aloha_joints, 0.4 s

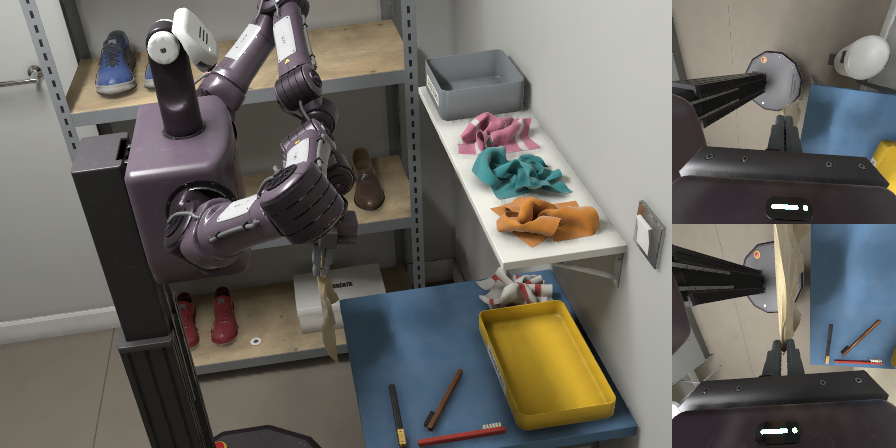R joints 135 42 -109 140 -70 41 -82, 267 -129 287, -20 0 -98, 98 0 -20, 7. L joints 131 35 -106 137 -68 40 104, 267 94 285, -20 0 -98, 98 1 -20, 1. Torso joints 763. Base. Camera 240 -1318 1207, 4 82 -57, 99 -12 -9
[2.292, 0.610, -1.847, 2.392, -1.184, 0.700, 1.821, 0.01, 2.348, 0.735, -1.909, 2.447, -1.230, 0.711, -1.429, 0.07, 0.763, 0.000, 0.000, 0.000]

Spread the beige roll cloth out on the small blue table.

[2.167, 0.558, -1.966, 2.409, -1.107, 0.491, 1.837, 0.00, 2.217, 0.701, -2.029, 2.470, -1.154, 0.489, -1.419, 0.07, 0.762, 0.000, 0.000, 0.000]
